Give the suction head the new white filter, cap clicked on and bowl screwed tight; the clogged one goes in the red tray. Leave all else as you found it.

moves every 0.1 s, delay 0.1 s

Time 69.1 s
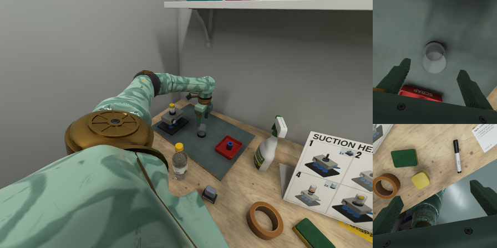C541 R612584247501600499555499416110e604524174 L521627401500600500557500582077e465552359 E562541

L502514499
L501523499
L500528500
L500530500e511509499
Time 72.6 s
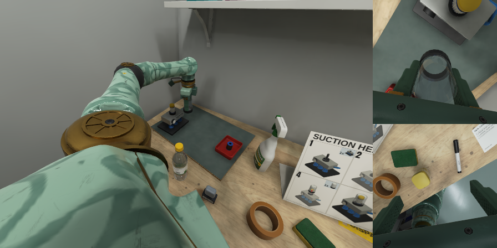C541 R612584247501600499555499416110e604524174 L499609413500600500525500597049e453545358 E562541

L459483521500482500500
L461490520500483500500
L470496516500487501500
L480498510501491501500
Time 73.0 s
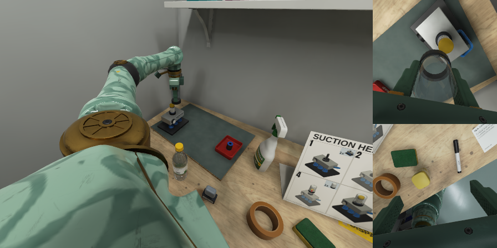C541 R612584247501600499555499416110e604524174 L482601422501600499499501600049e450543357 E562541

L491499505
hold
L500500500500500500500
hold
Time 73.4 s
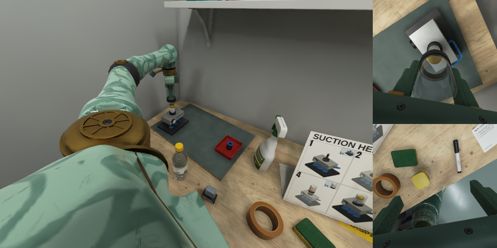C541 R612584247501600499555499416110e604524174 L477600425500600500491500600049e450543357 E562541

hold
L501507499
L501516499
L501523500
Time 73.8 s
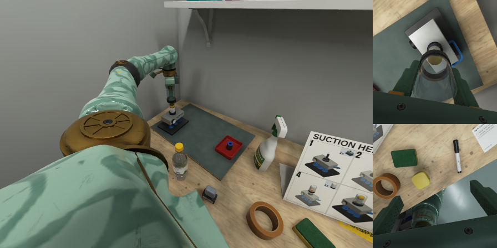C541 R612584247501600499555499416110e604524174 L477603425500600500491500600049e450544357 E562541

L500526500
L500528500
L500528500
L500524500
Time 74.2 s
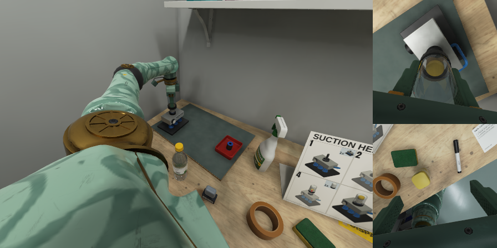C541 R612584247501600499555499417110e604524174 L477614425500600500491500600049e452546358 E562541

L500519500
L499514500
L500510499
L500506499
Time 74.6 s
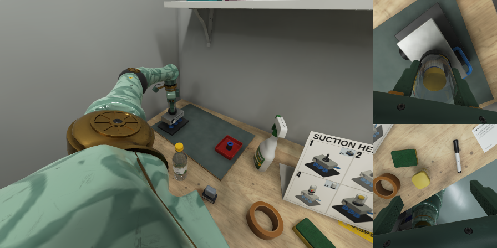C541 R612584247501600499555499416110e604524174 L477622425500600500491500600050e455549358 E562541

L501502500
hold
hold
L501502500500517499500
L500502500500536499500
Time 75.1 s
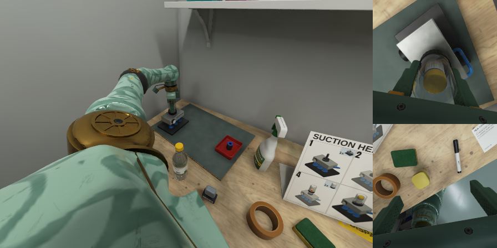C540 R612584247501600499555499416110e604524174 L477623425499600500491500600049e455550358 E562541

L500502500500550499500e500498500
L500502500500556500500
L500501500500559500500
L500501500500560500500
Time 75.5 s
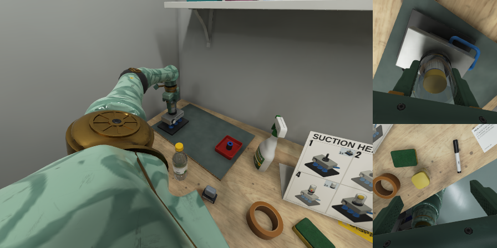C540 R612584247501600499555499416110e604524174 L477623425500600500561500579049e455550358 E562541

L500501501500560500500
L500501501500560500500
L500501501500560500500
L500501501500560500500
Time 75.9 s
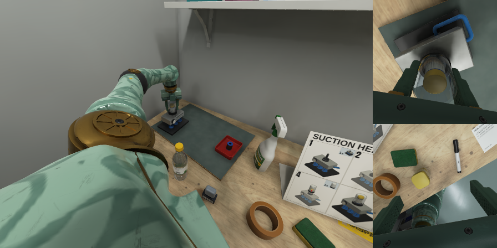C540 R612584247501600499555499416110e604524174 L477623425500600500599500515049e455550359 E562541

L500501501500560500500
L500502501500560500500
L500501501500560500500
L500501500500560500500
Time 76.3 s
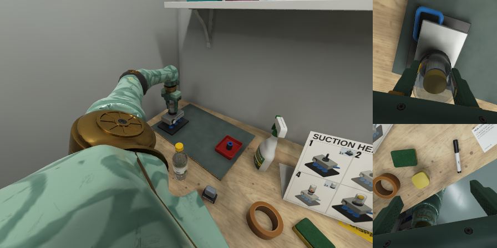C540 R612584247501600499555499416110e604524174 L477623425500600500575500434049e455551358 E562541

L500501500500561500500e500498500
L500501500500561500500
L501501500501560500500
L501501500501560500500
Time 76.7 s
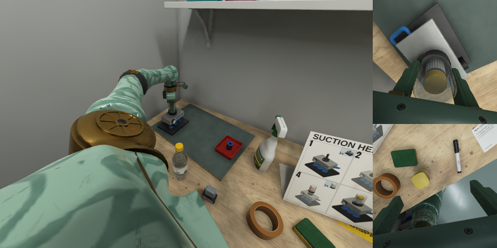C541 R612584247501600499555499416110e604524174 L477623425500600500498500400049e455551358 E562541

L501501500501560500500
L500502500501560500500
L500502500501560500500
L500502500501559500500
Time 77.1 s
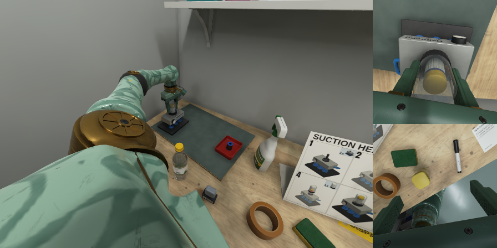C541 R612584247501600499555499416110e604524174 L477623425500600500422500437049e455552358 E562541

L500502500501553500500
L500501500501544500500
L500501500500527499500
hold
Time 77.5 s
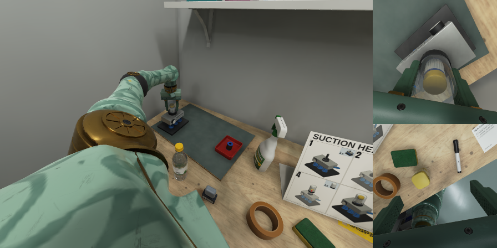C541 R612584247501600499555499416110e604524174 L477623425500600500401500513049e455553358 E562541

hold
hold
L500501500500500500515
hold
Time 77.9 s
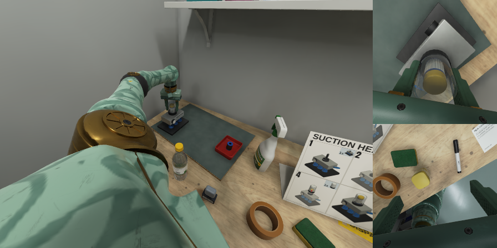C541 R612584247501600499555499416110e604524174 L477623425499600500401500517049e455553358 E562541

hold
L500500499
L500499499501491499500
L500499499500476499500
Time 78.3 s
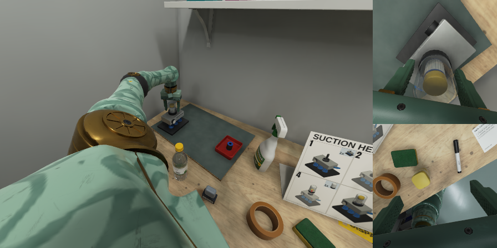C541 R612584247501600499555499416110e604524174 L477624425500600500401500516064e455553358 E562541

L499499500500461500500e501496501
L500499500500451500500
L500499500500446500500
L499499500500444500500
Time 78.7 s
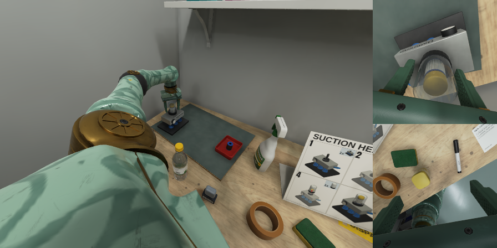C541 R612584247501600499555499416110e604524174 L477624425500600500414500448064e455551358 E562541

L500499500500443500500
L500499500500443500500
L500500499499444500500
L500499499500444500500
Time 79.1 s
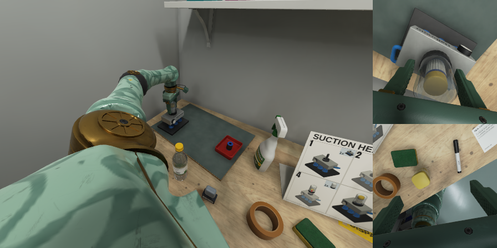C541 R612584247501600499555499416110e604524174 L477623425500600500470500405064e455551358 E562541

L500499500500444500500
L499499500500444500500
L500500499500443499500
L500499499500443499500
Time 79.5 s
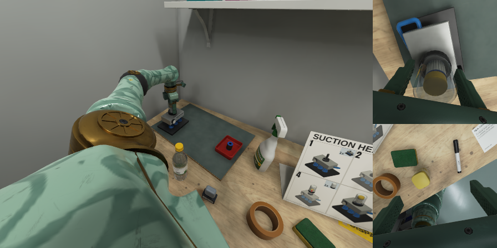C541 R612584247501600499555499416110e604524174 L477623425500600501559501419064e455551358 E562541

L499499500499444500500e503496500
L500499500499444500500
L500499500500444500500
L499500499500444500500
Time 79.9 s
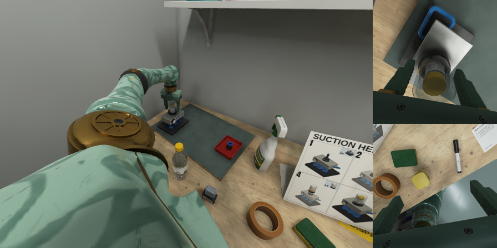C541 R612584247501600499555499416110e604524174 L477623425500600500599500488064e455550358 E562541

L499499499500443500500
L500499499500443500500
L500499500500444500500
L500499500500444499500
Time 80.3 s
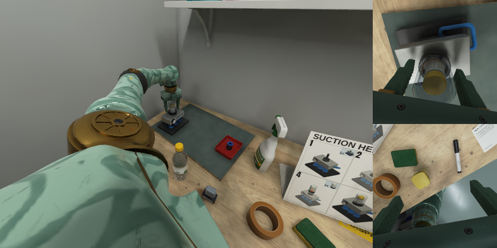C541 R612584247501600499555499416110e604524174 L477623425499600500582500557064e455550358 E562541

L500499500500447499500
L500500500500454500500
L500500499500468500460
L500499499500485500460
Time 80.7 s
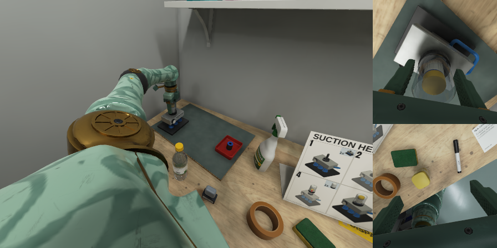C541 R612584247501600499555499416110e604524174 L477623425500600500524500597064e455550358 E562541

L499499500500496500460
L500499500500500500490
L500499500500509500490
L500499500500524500490
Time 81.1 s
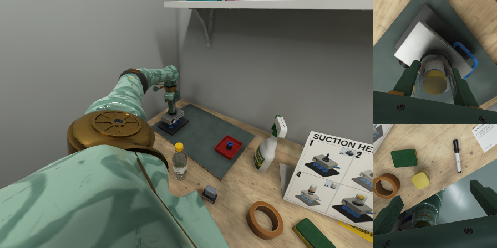C541 R612584247501600499555499416110e604524174 L477623425500600500518500598049e455550358 E562541

L500500500500539500500
L500500500500550500500
L500500500500556500500
L500500500500557500500e501498500
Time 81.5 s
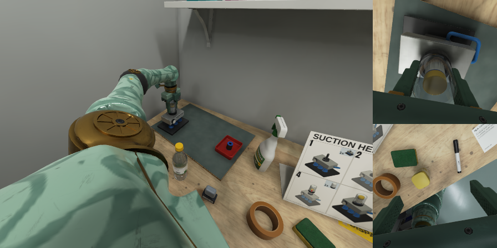C541 R612584247501600499555499416110e604524174 L477623425500600500577500563049e455551358 E562541

L500500501500557500500
L500500501500557500500
L500500501501557500500
L500500501501557500500
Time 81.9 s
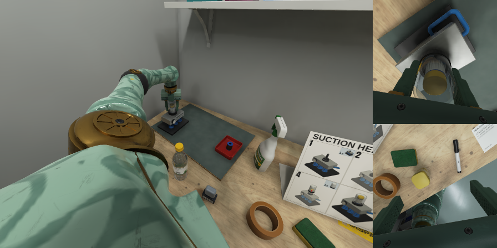C541 R612584247501600499555499416110e604524174 L477624425500600500599500485049e455551358 E562541

L500500501500557500500
L500500501500556500500
L500500501501556500500
L500500500501557499500
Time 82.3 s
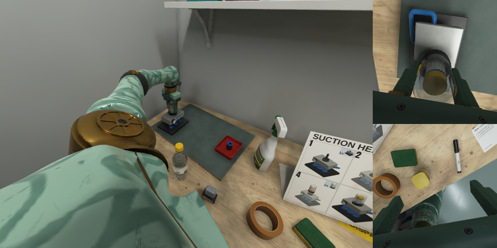C540 R612584247501600499555499416110e604524174 L477624425500600500565500424049e456551358 E562541

L500500500500557500500
L501500500500557500500
L501501500500557499500e501497499
L501501500500557499500
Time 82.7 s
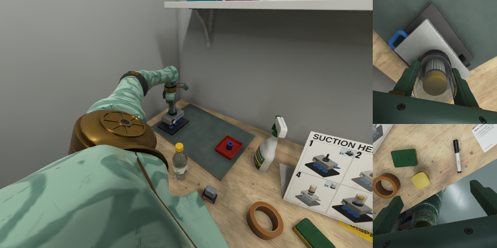C541 R612584247501600499555499416110e604524174 L477624425500600500487500401049e455552358 E562541

L501501500500553500500
L500501500500546499500
L500501500500533499500
L500500500500516500500
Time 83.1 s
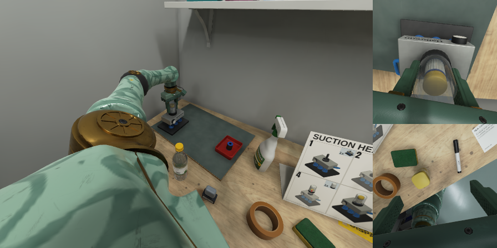C541 R612584247501600499555499416110e604524174 L477624425500600500425500434049e456552358 E562541

hold
hold
hold
L500500500500500499515
hold
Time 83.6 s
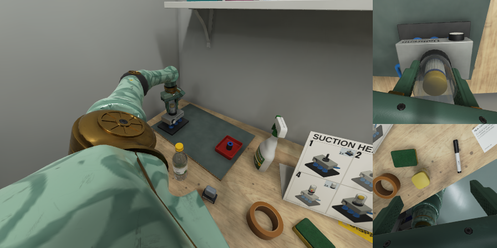C541 R612584247501600499555499416110e604524174 L477624425500600500420500440049e455552358 E562541

hold
L500500499
L500500499500491500500
L500499499500475500500
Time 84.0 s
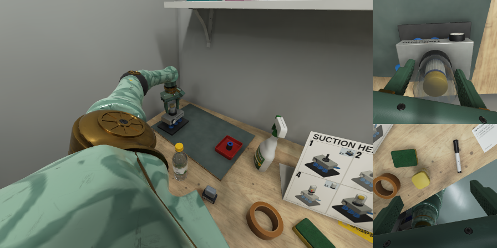C541 R612584247501600499555499416110e604524174 L477624425500600500420500440064e455552358 E562541

L500499500500461500500
L499499500500451500500
L499500500500445500500
L500499500500443500500
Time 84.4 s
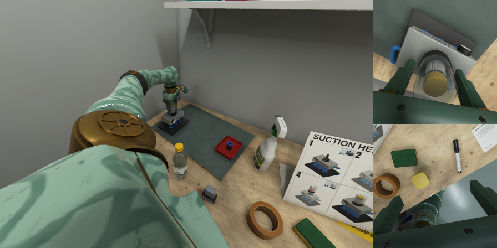C541 R612584247501600499555499416110e604524174 L477624425500600500469500405064e455552358 E562541

L500499499499443500500
L500499499499444500500
L500500500500444500500
L500499500500443500500
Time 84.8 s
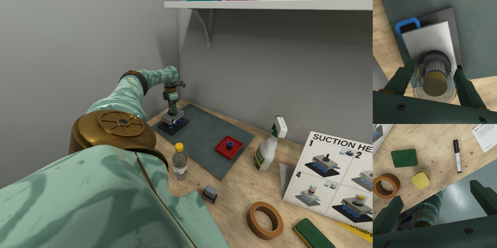C541 R612584247501600499555499416110e604524174 L477624425500600500549500413064e455552358 E562541

L500499499500443500500
L500499499500444500500
L500499500500444499500e501497502
L499499500500443499500
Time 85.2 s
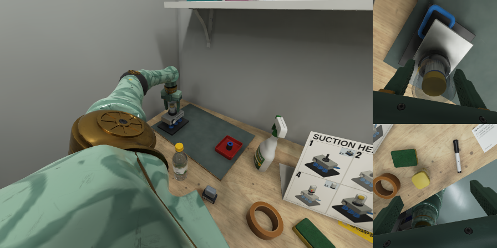C541 R612584247501600499555499416110e604524174 L477624425500600500597500477064e455551358 E562541

L499499500500443500500
L500500499500444500500
L500499500500444500500
L499499500500443499500
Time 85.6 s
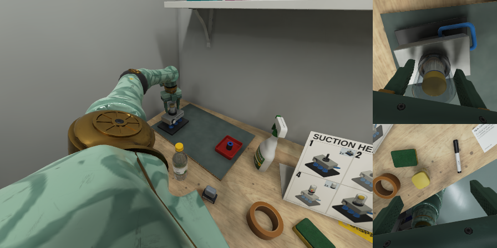C541 R612584247501600499555499416110e604524174 L477624425500600500583500556064e455550358 E562541

L500499500500447499500
L500500499500454500500
L500500499500467500460
L500499500500484500460
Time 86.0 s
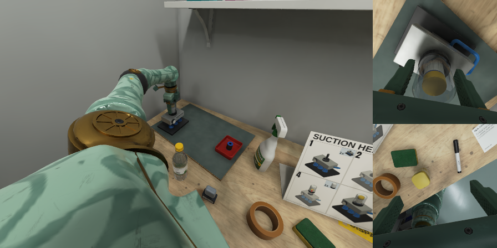C541 R612584247501600499555499416110e604524174 L477624425500600500525500597060e455550358 E562541

L500499500500496500460
L500499500500500500490
L500499500500509500490
L500499500500524500490
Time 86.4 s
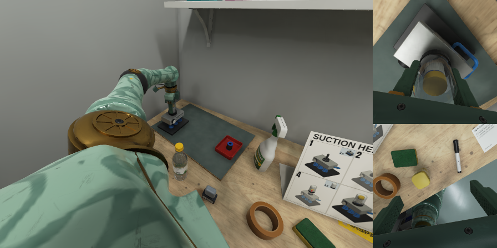C541 R612584247501600499555499416110e604524174 L477624425500600500518500598049e455550358 E562541

L500500500500538500500
L500500500500549500500
L500500500500554500500e501498500
L500500500500556500500
